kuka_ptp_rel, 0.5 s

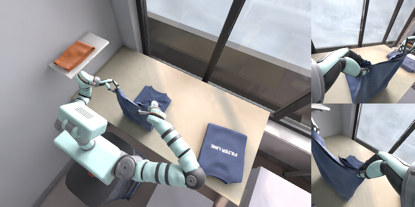R joints 119 93 -78 136 119 -64 92, 394 -128 330, -11 44 -89, 98 17 -4, 0, tips 12 31 106, 16 43 106, 4 41 106. L joints 51 37 10 137 120 -120 122, 391 110 329, -15 -79 -59, -99 16 4, 1, tips 12 -32 104, 18 -45 105, 3 -46 104. Torso joints 205. Base. Camera 103 -391 1151, 37 27 -89, 53 -84 -3

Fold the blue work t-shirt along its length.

R: PTP_REL {A1 -3.84, A2 -0.57, A3 -1.47, A4 1.84, A5 -5.21, A6 3.34, A7 0.39}
L: PTP_REL {A1 -5.43, A2 -3.67, A3 0.19, A4 0.99, A5 -2.41, A6 -0.57, A7 -3.65}
L: GRIP(0.0)
